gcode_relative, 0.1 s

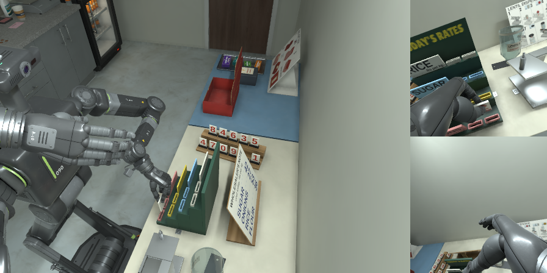R 409 -154 730, 20 78 -60, 97 -23 3, 96, tips 15 -12 123, 21 106 124, 4 106 125, -13 107 122, -28 104 102. L 358 76 127, 6 -33 -94, -99 -11 -3, 0, tips 15 -37 125, 16 -52 126, 6 -45 64, -10 -42 57, -22 -41 52. Base. Camera 710 -496 1106, -20 69 -70, 96 27 -1

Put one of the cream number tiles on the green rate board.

T1 G91 G1 X-0.4 Y0.0 Z0.1
T2 G91 G1 X-3.0 Y-1.3 Z-5.9 A0.0 B0.0 C0.0 S0.1
